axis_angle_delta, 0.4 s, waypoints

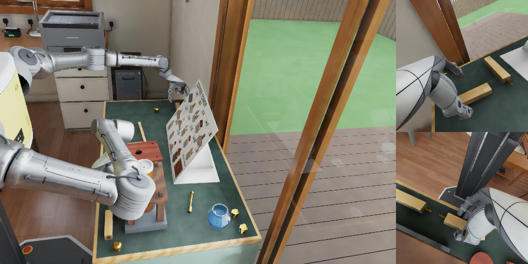R 362 6 26, 23 -26 -94, -97 -1 -24, 35, tips 14 25 134, 26 76 135, 7 76 135, -11 44 71. L 722 607 59, 1 -26 -97, -100 0 -1, 73, tips 11 -6 134, 26 -95 136, 7 -95 135, -11 -43 71. Base. Camera 452 -827 866, 22 79 -57, 97 -21 9

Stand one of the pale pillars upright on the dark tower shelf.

right position: 0.1 0.0 -0.4; rotation: 0.80 -0.50 0.32 0.2; gripper: 2.9; thumb: 0.1 0.3 0.0; index: 0.0 -0.5 0.0; middle: 0.0 -0.5 -0.1; ring: 0.0 0.0 -0.1
left position: 0.0 0.0 0.0; gripper: 7.3; thumb: 0.0 0.0 0.0; index: 0.0 0.0 0.0; middle: 0.0 0.0 0.0; ring: 0.0 0.0 0.0
base: 0.0 0.0 0.0
